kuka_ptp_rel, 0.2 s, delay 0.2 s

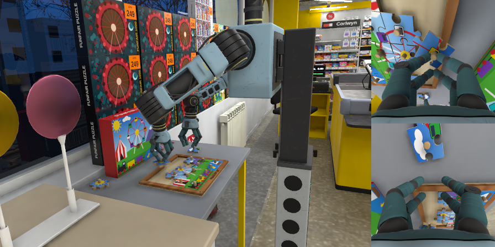R joints 51 53 -85 101 -114 62 51, 410 -201 66, 0 15 -99, -100 1 0, 32, tips 19 -24 131, 19 24 131, -19 24 131, -19 -24 131. L joints 54 20 -84 83 -120 72 69, 442 19 73, 1 -14 -99, 100 10 0, 6, tips 18 13 130, 19 -10 131, -19 -5 129, -19 7 130. Torso joints 793. Base. Camera -156 1012 518, 42 -87 -25, -90 -42 -5

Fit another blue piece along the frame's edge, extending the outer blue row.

R: PTP_REL {A1 -0.55, A2 -0.23, A3 0.03, A4 -1.55, A5 0.29, A6 -0.81, A7 -1.32}
R: GRIP(31.7)
L: PTP_REL {A1 -0.39, A2 -1.00, A3 -0.04, A4 -0.85, A5 -0.89, A6 0.34, A7 3.01}
L: GRIP(0.0)
